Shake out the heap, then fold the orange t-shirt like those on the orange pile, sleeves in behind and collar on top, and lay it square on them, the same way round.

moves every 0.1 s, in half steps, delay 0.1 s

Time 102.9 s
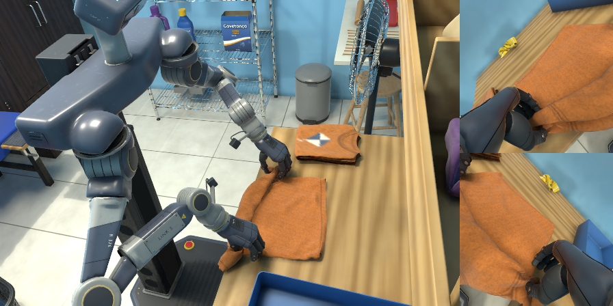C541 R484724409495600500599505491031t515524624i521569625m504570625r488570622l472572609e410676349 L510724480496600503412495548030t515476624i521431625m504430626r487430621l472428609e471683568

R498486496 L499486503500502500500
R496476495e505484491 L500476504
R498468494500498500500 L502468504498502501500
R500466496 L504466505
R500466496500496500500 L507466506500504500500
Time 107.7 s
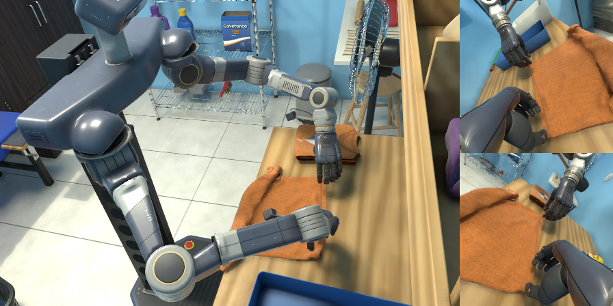C541 R531717406499600500539500592035t515522624i521572625m504572625r488572622l472574609e453661353 L546716466500600500506500600034t515478624i521429625m504429626r487428621l472426609e503667553

hold
R497506499 L500506500
R497514499 L500514500
R499520498 L497520499
R499524498501502497500 L497524499e500504496
R497524499 L498524501
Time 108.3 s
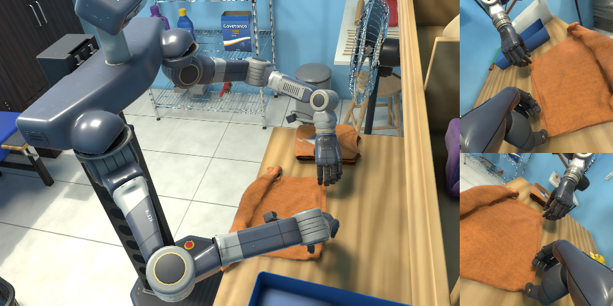C541 R531719406500600500539500592035t515522624i521572625m504572625r488572622l472574609e452663353 L546719466499600500506500600034t515478624i521429625m504429626r487428621l472426609e503669552

R497520499 L498520501
R497514499 L498514501
R497510499 L498510501501500497500
hold
hold
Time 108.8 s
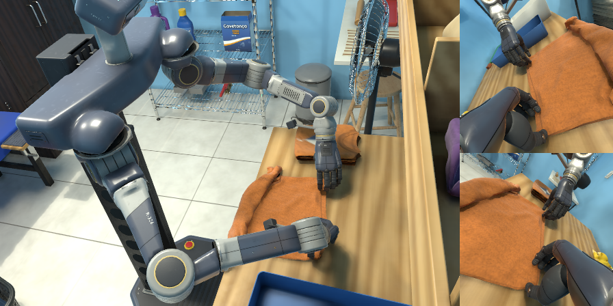C541 R531725405501600500540500592035t515522624i521572625m504572625r488572622l472574609e451666354 L546725466500600500506500600034t515478624i521429625m504429626r487428621l472426609e502670551

hold
hold
R498500501
R498502501 L500502500
R498504501 L500504500
R498506501 L497506499
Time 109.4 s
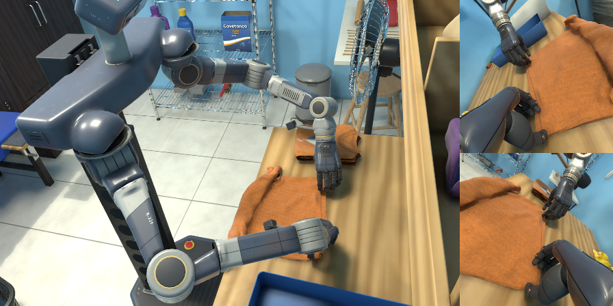C541 R531725405501600500540500592035t515522624i521572625m504572625r488572622l472574609e451666354 L547725466500600500506500600034t515478624i521429625m504429626r487428621l472426609e502671551

R498506501 L497506499
R498504501 L498506501
R498504501 L498506501
L498506501
R497502499 L498506501
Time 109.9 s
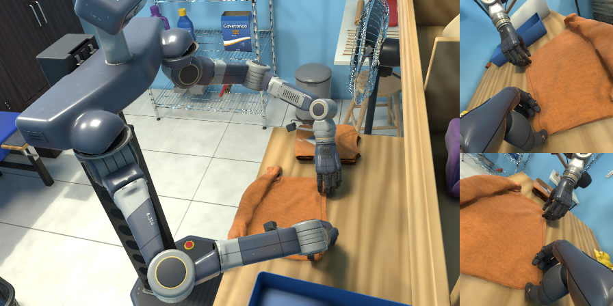C541 R531727405501600500540499592034t515522624i521571625m504571625r488572622l472574609e451667355 L547727466501600500506500600033t515478624i521429625m504429625r487428621l472426609e502671551

R497504499
L499506503
Lm501499500
Rm500501501 Li500499501
Ri500501500
Lm500499501
R498504501t500503500i500497500m500497500r500496500l500495500 Lt500496500i500503500m500503501r500504500l500505500
R499504503t500504500i500496500m500495500r500495500 L497506499t500495500i500505500m499504501l500506500
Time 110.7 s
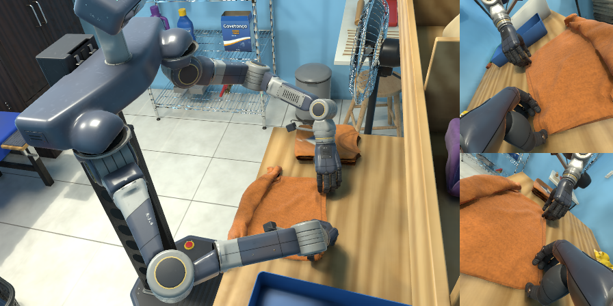C541 R531727405501600501540499592035t515522624i521572625m504571625r488572622l472574609e451668355 L547727466501600499506501600033t515478624i521430626m505429625r487428621l472426609e502672551

R500504504r500495500l500495500 L497506497t500495500i500506500m500505500r500504500
R502504504t500504500i500496500m500496500r500495500l500495500 L498506496t500495500i500506500m500505500r500504500l500505500
R502504504i500496500m500496500r500495500l500495500 L498506496t500496500i500506500m500505500r500504500l500505500
R500504504t500503500i500496500m500496500r500495500l500495500 L497506499t500496500i500506500m500505500r500504500
R500506504t500503500i500496500m500496500r500495500l500495500 L497506499t500496500i500506500m500505500r500504500l500504500
